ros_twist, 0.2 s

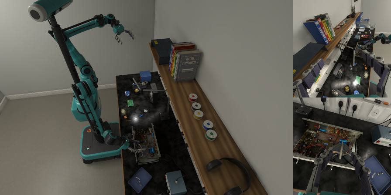R 421 -593 129, 71 1 -71, 2 -100 0, 61. L 456 90 656, 47 -75 -45, -85 -53 -1, 116. Camera 379 -1183 1278, 13 69 -72, 98 -18 0

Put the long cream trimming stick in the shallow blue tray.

right_twist: {linear: {x: 0.067, y: 0.006, z: -0.104}, angular: {x: 0.00, y: 0.00, z: -0.04}}
right_gripper: {position: 0.037}
left_twist: {linear: {x: 0.000, y: 0.000, z: 0.000}, angular: {x: 0.00, y: 0.00, z: 0.00}}
left_gripper: {position: 0.116}
